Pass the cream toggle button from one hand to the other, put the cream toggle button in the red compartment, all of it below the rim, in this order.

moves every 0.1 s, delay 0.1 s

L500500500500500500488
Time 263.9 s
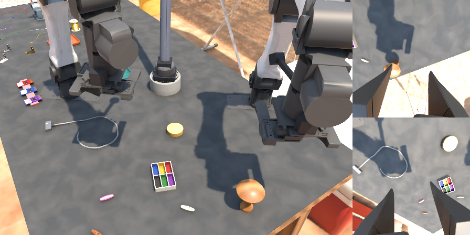C541 R466607394500600501600500493075 L553607362499600500600501492075

L494503498500498500500
L485507494499494500487
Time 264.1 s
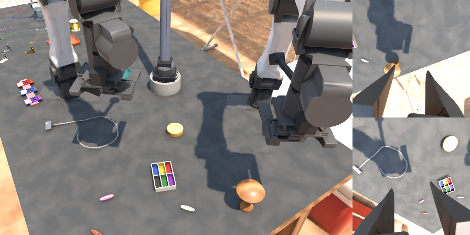C541 R466607394500600501600500493075 L553607361499600500600501493063

L473510488498489501500
L461511481498484501488
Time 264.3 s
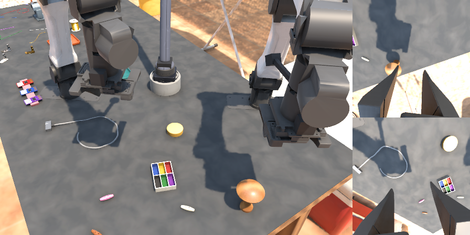C541 R466607394500600501600500493075 L550608360499600498600501498050

L451513476498478501500
L444516473499473501488
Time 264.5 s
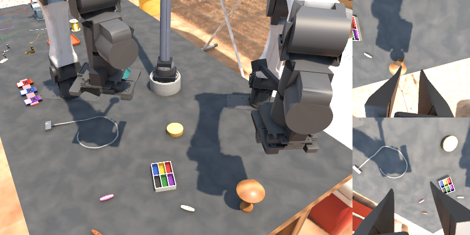C541 R466607394500600501600500493075 L542610357499600498600502510038

L441520474500468500500
L440525474501465499500
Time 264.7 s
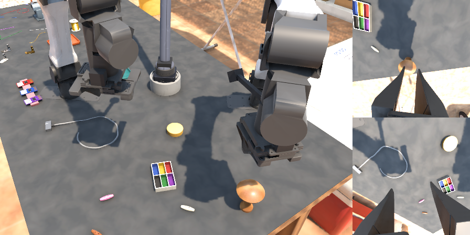C541 R466607394500600501600500493075 L533613353498600497596502527026

L442531477502463499500
L445538480503460499500
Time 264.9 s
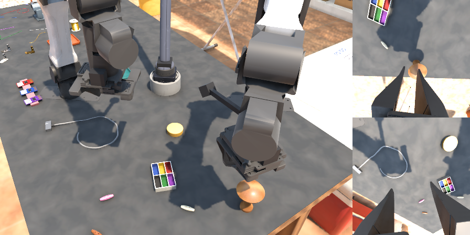C541 R466607394500600501600500493075 L523618349499600498588502547026

L452543483502458499500
L461543486501459499500
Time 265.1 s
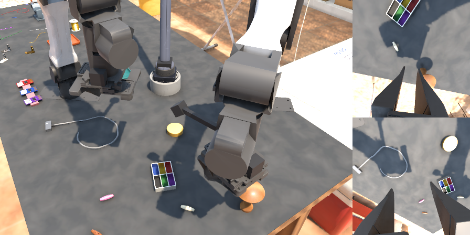C541 R466607394500600501600500493075 L514624346500600500574500567026

L471536489499465500500
L480527493498471500500
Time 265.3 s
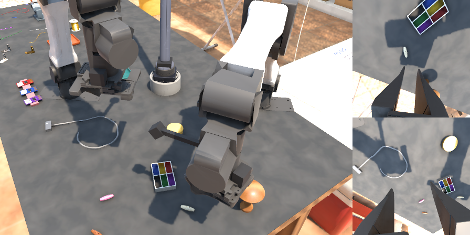C541 R466607394500600501600500493075 L508629343499600498557502582026

L488521496499478500500
L494516498499485500500
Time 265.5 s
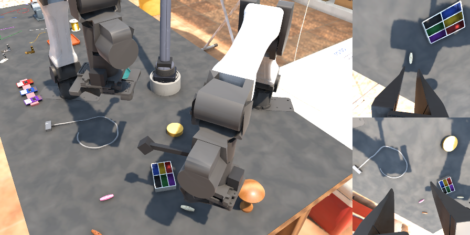C541 R466607394500600501600500493075 L506633342499600498544503590026

L498509499499491500500
L499504499
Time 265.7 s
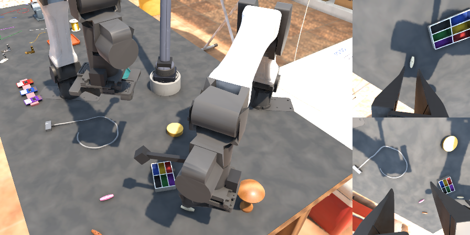C541 R466607394500600501600500493075 L506636342499600498538502592026

hold
hold
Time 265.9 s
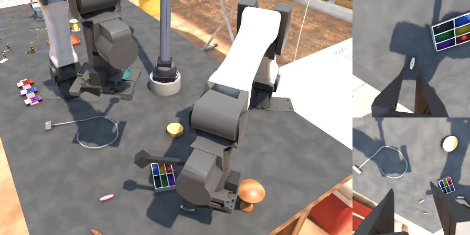C541 R466607394500600501600500493075 L506637342499600498537502593026

L499497500
L497500502499499501500
L496504503
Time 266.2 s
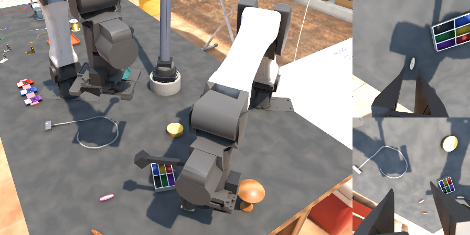C541 R466607394500600501600500493075 L506637342499600498537502593026

L496507504498499502500
L496509503
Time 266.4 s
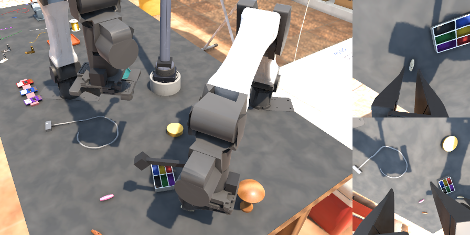C541 R466607394500600501600500493075 L505639343499600498537502593026

L496508502498499502500
L496506501498499502500
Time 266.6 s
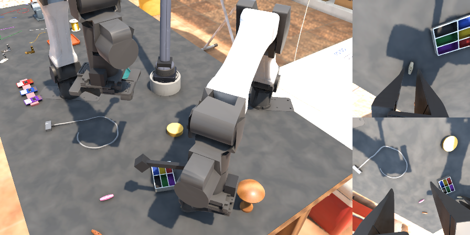C541 R466607394500600501600500493075 L505642343499600498536503593026

L497503501
L498501501
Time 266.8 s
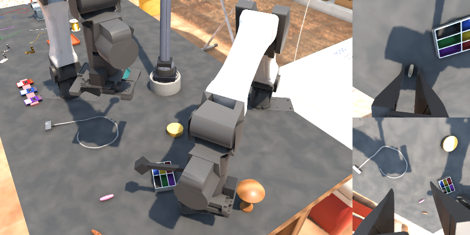C541 R466607394500600501600500493075 L505643343498600497536504593026

L498499501
hold
